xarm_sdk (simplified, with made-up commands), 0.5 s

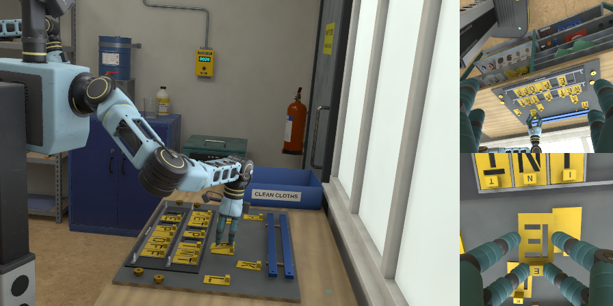R 288 -506 79, -4 9 -100, 95 31 -2, 30, tips 19 -23 131, 19 23 131, -19 13 129, -19 -14 129. L 302 139 445, -1 -34 -94, 100 0 -1, 112, tips 19 66 131, 19 -66 131, -19 -66 131, -19 66 131. Base. Camera -900 -1044 652, 88 41 -23, 43 -90 7
right.set_servo_cartesian([287.9, -505.9, 78.8, -179.1, -5.5, 108.2])
right.set_gripper_position(229)
right.move_thumb(18.6, -23.3, 131.3)
right.move_index(18.6, 23.0, 131.2)
right.move_middle(-18.6, 13.5, 129.1)
right.move_ring(-18.6, -13.8, 129.0)
left.set_servo_cartesian([301.5, 139.3, 444.6, -179.6, 19.9, 89.9])
left.set_gripper_position(850)
left.move_thumb(18.6, 66.1, 131.0)
left.move_index(18.6, -66.1, 131.0)
left.move_middle(-18.6, -66.1, 131.0)
left.move_ring(-18.6, 66.1, 131.0)
base.move(0.0, 0.0, 0.0)

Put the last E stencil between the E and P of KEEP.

right.set_servo_cartesian([355.9, -358.2, 78.6, -179.6, -6.1, 110.1])
right.set_gripper_position(230)
right.move_thumb(18.6, -23.6, 131.3)
right.move_index(18.6, 23.4, 131.3)
right.move_middle(-18.6, 1.3, 124.3)
right.move_ring(-18.6, -1.6, 124.2)
left.set_servo_cartesian([301.7, 139.6, 444.5, -179.5, 20.0, 89.9])
base.move(0.1, 0.1, 0.0)
